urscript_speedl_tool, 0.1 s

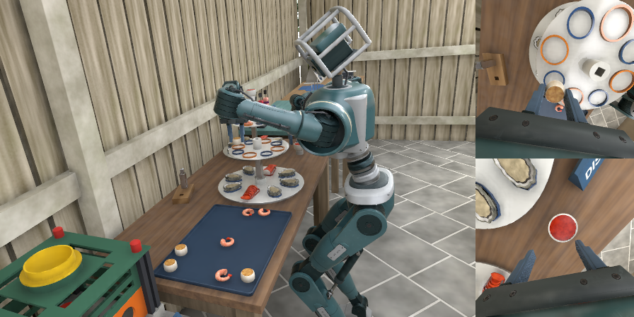R 258 577 1741, -1 100 -1, 92 2 39, 78. L -47 429 1393, 0 100 0, 97 0 -24, 37. Base. Camera 1446, -4 35 94, 99 10 0

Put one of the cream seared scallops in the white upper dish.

speedl(in_tool([0.000, 0.000, 0.000, 0.00, 0.00, 0.00]), a=5) # right
rq_move(74) # right
speedl(in_tool([0.005, -0.001, 0.015, 0.00, 0.00, 0.00]), a=5) # left
rq_move(173) # left
set_base([0.000, 0.000, 0.00])
